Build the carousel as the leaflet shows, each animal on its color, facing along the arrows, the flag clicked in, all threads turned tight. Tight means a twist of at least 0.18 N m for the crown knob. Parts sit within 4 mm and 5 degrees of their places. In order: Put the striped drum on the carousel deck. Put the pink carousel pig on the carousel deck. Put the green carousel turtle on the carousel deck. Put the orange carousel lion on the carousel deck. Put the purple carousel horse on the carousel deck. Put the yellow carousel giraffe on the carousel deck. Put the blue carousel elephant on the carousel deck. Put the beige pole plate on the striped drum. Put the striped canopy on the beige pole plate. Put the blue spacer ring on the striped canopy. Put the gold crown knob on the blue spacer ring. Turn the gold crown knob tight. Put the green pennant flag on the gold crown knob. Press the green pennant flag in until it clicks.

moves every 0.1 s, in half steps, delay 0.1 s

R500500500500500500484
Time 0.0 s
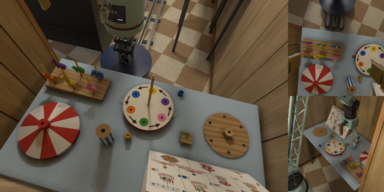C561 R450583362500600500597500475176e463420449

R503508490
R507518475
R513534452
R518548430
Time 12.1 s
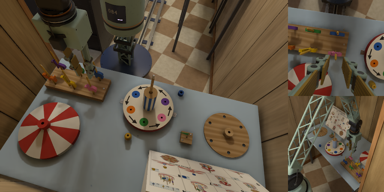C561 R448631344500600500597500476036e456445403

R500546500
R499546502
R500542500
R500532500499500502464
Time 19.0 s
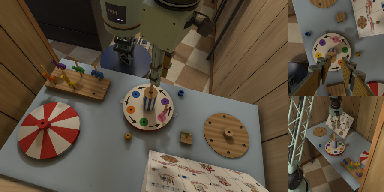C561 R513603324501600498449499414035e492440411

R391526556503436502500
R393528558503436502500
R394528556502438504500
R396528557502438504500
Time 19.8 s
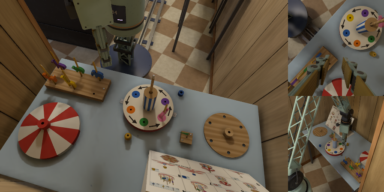C561 R467613348502600499541498409036e468434419

R398528554502442507500
R399528553501442506500
R401528554502442504500
R410534549502446504500
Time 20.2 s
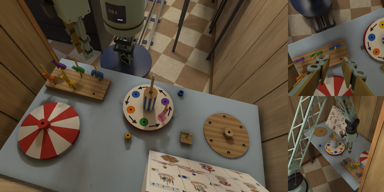C561 R445619360502600499577498436036e455433421

R424542541502450504500
R452544528502460507500
R477544513502472507500
R495530503502484504500
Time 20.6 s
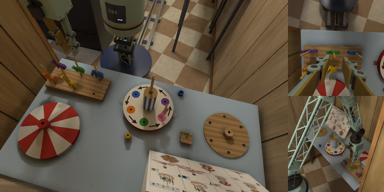C561 R429627369502600499595498469036e443436418

R498512503
R499502502500500503500
hold
hold
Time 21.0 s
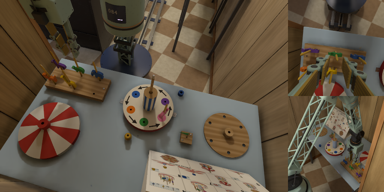C561 R428631369501600500597499476036e443439415

R500510500
R500526500
R500542500
R500548500
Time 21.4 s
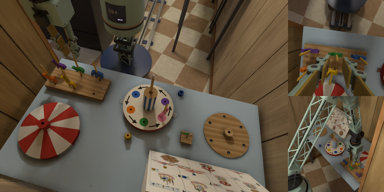C561 R428635369500600500597500476036e441442410

R500544500
R500536500500500500464
R500522500
R500508500
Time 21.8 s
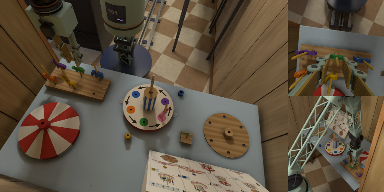C561 R428643369500600501597500476035e439447404

hold
hold
hold
hold
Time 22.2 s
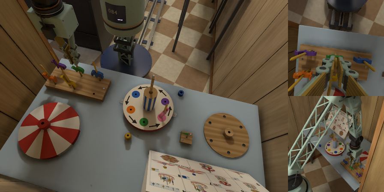C561 R428644369500600500597500476007e439448404

R500486500
R500466500
R500444500499490502500
R500428500500474500500
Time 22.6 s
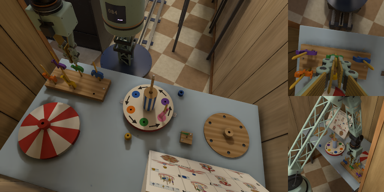C561 R428639369500600500597500477006e441443410

R504412498501454498500
R508400493503434500500
R524402483503426500500
R542414467503424500500
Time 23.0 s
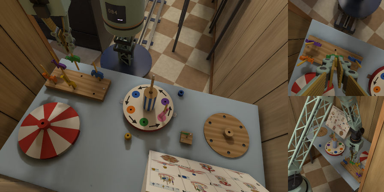C561 R429622369500600499600500509006e446434423

R564442451503422500500
R580474438501422498500
R588502432500422497500
R589516433498422496500
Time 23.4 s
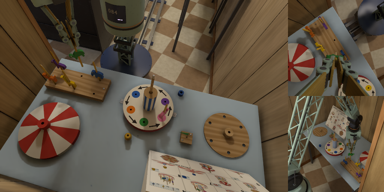C561 R442609359498600501578501563006e456429428

R589524433498422496500
R589526433498422496500
R589528433498422496500
R589528433497422495500
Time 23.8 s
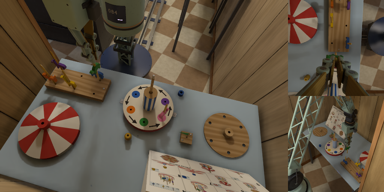C561 R461613345498600502529499596006e466435416

R588528435497422495500
R588528435497422495500
R589528433497420495500
R589528433498420496500
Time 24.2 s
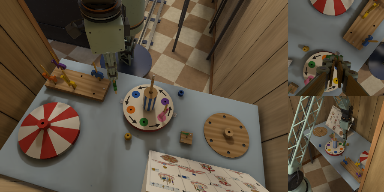C561 R480618330499600502470498595006e476443405

R589528433497422498500
R589528433495422496500
R576536443495428496500
R562548455497436495500
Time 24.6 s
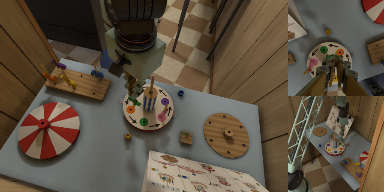C561 R501625314498600502417498555006e490456392

R538552471498450496500
R518546487497466498500
R505530497495482496500
hold
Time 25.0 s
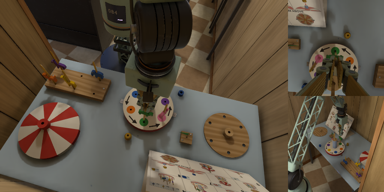C561 R508634309499600502404499527006e494462386

hold
hold
R498504499
R498508499
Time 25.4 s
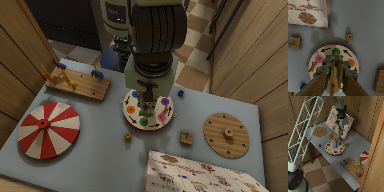C561 R508635309500600500403500524006e493462386

R498512499
R500516500
R500518500
R500518500
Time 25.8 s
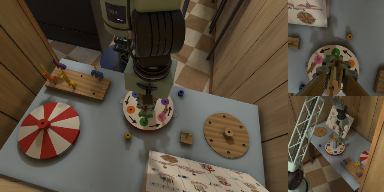C561 R508638309500600500403500524006e493463384

R500520500
R503524500
R503522500
R500516500
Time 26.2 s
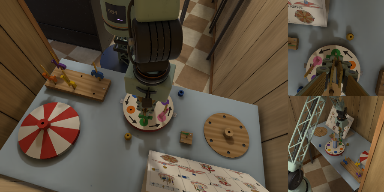C561 R508642309500600500403500524006e494466382

R500508500
hold
hold
R500502500500500500525
hold
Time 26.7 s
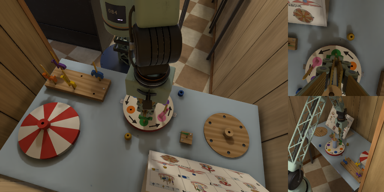C561 R508644309500600500403500524006e494467381

hold
hold
hold
hold
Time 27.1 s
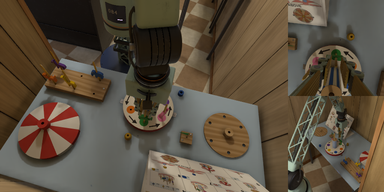C561 R508645309500600500403500524031e494467381

R500488500500506500500
R500468500500520500500
R496440502500538500500
R485416506500554500500
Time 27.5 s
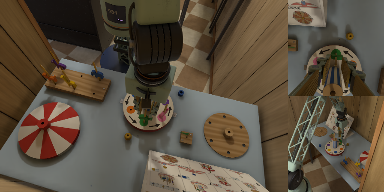C561 R508642309500600500405500531031e494466382

R465410515500566500500
R436422529503572500500
R412450537503576500504
R393478545503578500500
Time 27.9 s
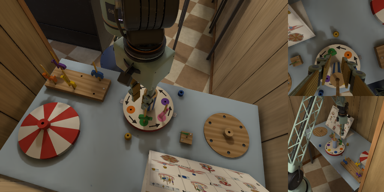C561 R501623312500600499430501572032e487453394

R386496550503580500500
R383504550503580502500
R385506552503578502500
R383506550503578502500
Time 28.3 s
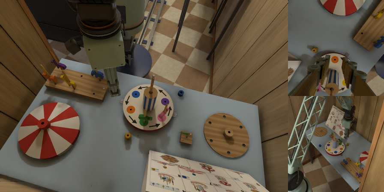C561 R477621322501600499484502599036e473446400

R382504552503580502500
R385504552503580502500
R385506552503578502500
R383506550505580504500
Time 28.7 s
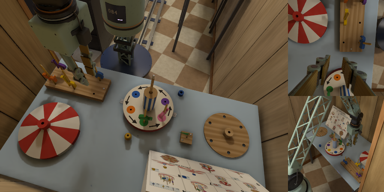C561 R451621334502600498544501590036e458443406

R383506550505580504500
R383506550505580504500
R385506552502578504500
R383506550502578504500
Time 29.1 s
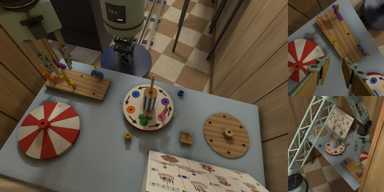C561 R426623344502600499588499548036e443442410

R394512546503572505500
R413522538505564504500
R442532528503550505500
R468540515502536504500
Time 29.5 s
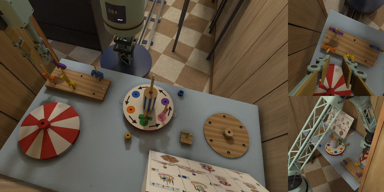C561 R402626355502600499599498489036e428444414

R491534505502522504500
hold
hold
R500500500500500503500
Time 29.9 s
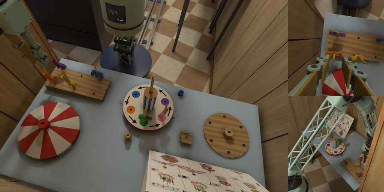C561 R399631356501600500597499476036e426446411

R498502499
hold
R500508500
R500524500
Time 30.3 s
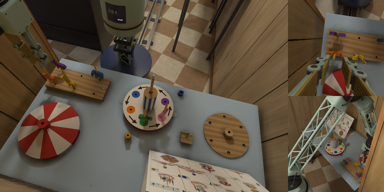C561 R399631356500600500597500476036e426446411

R498538499
R499546502
R499546502
R500538500
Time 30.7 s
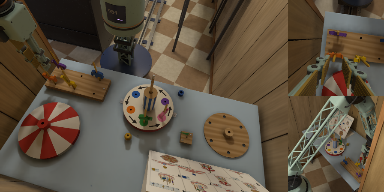C561 R399639356500600501597500476036e424450406

R500524500500500500464
R500510500
hold
hold
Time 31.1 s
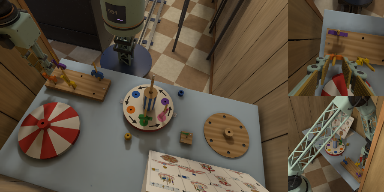C561 R399644356500600501597500476035e422454403

hold
hold
hold
hold
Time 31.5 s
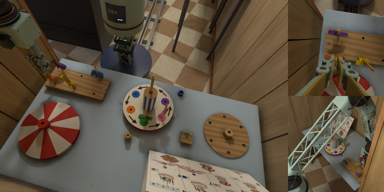C561 R399644356500600501597500476006e422454403

R500490500
R500470500
R500448500500494500500
R500432500500484500500
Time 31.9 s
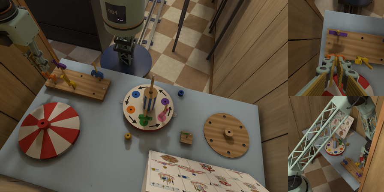C561 R399638356500600500597500477006e424450407

R506422492500472500500
R515416478501460498500
R531430458501452498500
R548462433503448500500
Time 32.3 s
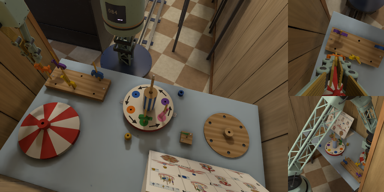C561 R401623353500600499600500501006e429443415

R566492417503444500500
R581512414500440500500
R595518425497438498500
R609522444495438496500
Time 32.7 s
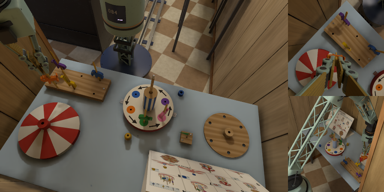C561 R416621336499600502590500543006e439445408

R618522464495436496500
R623522480497436498500
R625522487498438496500
R624522489498438496500
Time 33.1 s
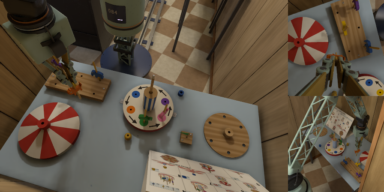C561 R442625329498600501559501580006e453447401

R624522489501436496500
R625522487501438496500
R624522486499438494500
R620520488499440494500
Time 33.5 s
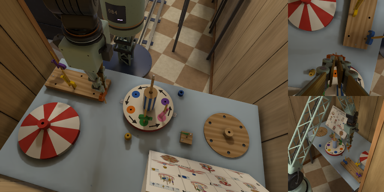C561 R469630326498600501516500599006e469450396

R604518491499446494500
R586516492501456496500
R561514495498470496500
R534516496498482496500
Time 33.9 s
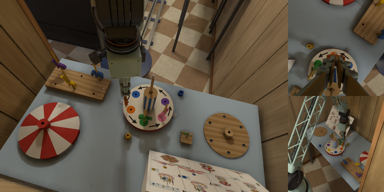C561 R491633324498600500476499597006e484454393

R514514498
R506508499500498497500
R502502501
hold
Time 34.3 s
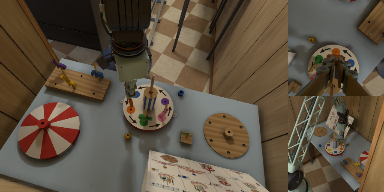C561 R493635324500600500473500596006e485455392

hold
R498504499
R498506499
R500512497
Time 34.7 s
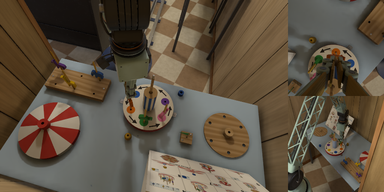C561 R493636324500600500473500596006e484455391

R501514498
R500518500
R500518500
R500522500
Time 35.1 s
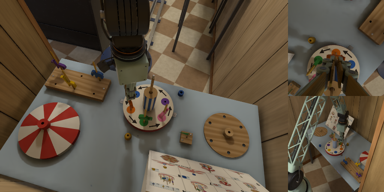C561 R493639324500600500473500596006e485457390

R502522501
R504520501
R504516501
R503510500
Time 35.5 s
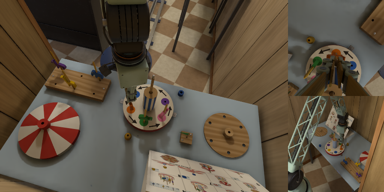C561 R493644324500600500473500596006e485459387

hold
hold
R500500500500500500525
hold
hold
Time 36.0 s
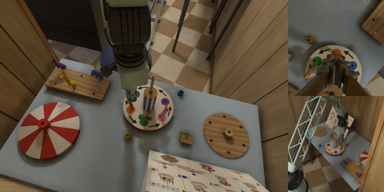C561 R494644324499600500473500596007e486460386

hold
hold
hold
R500498500
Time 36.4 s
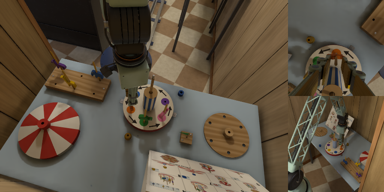C561 R494644324500600500473500596031e486460386

R500480500500510500500
R499458502500520500500
R488432503500532500500
R472424506501542498500
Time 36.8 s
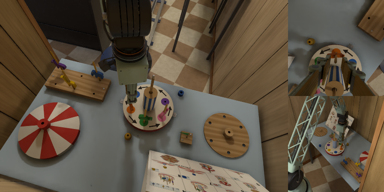C561 R493638324500600500483500599031e485457389

R443434511501548498500
R415458517501552498504
R394480528503556500500
R383492537502560501500
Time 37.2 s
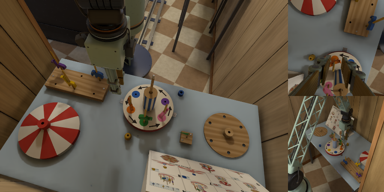C561 R479626327501600499521501598032e477448399

R386498550502560501500
R390500561503560502500
R394498569502562504500
R399498573502562504500
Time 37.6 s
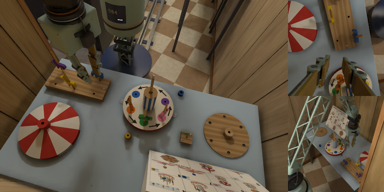C561 R454625338502600499563500578035e462444404

R398498577503560502500
R398498577503560502500
R399498576505560504500
R399498576505560504500
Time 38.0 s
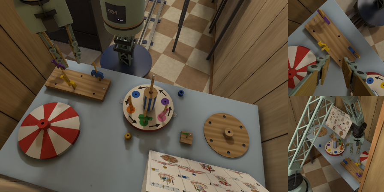C561 R432624355502600498591499541036e448439413

R400500574505560504500
R404502572505558504500
R421510560503550505500
R440524547503540505500
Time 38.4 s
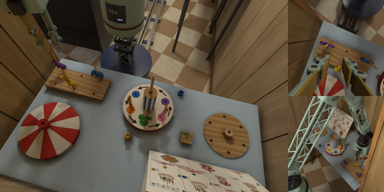C561 R411624370502600499600498497036e435436422

R466534527505530504500
R483536512503522502500
R496524502
R499508502502502504500
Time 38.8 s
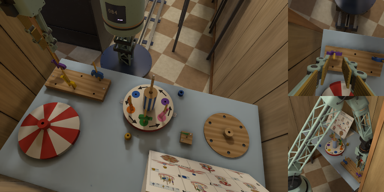C561 R404631375502600499597498476036e427439421

hold
hold
R500516500
R500532500
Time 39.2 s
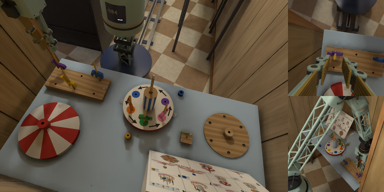C561 R404631375500600500597500476036e427440420

R498546499
R500546500
R502542501
R500532500499500502464
